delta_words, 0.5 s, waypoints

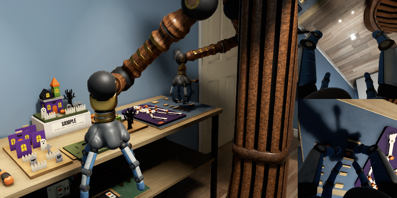R 205 490 1763, 0 100 0, -98 0 -21, 58, tips 0 -40 179, 38 0 179, 0 39 178, -39 0 179. L -135 432 730, 0 100 0, 53 0 85, 195, tips 0 110 179, 110 0 179, 0 -110 179, -110 0 179. Base. Camera 559, -1 26 97, 100 4 0

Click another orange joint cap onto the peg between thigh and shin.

R right 3 down 12 away 15 ccw 27 open 11t500494500i506500500m500506500r494500500 L right 0 B500500500
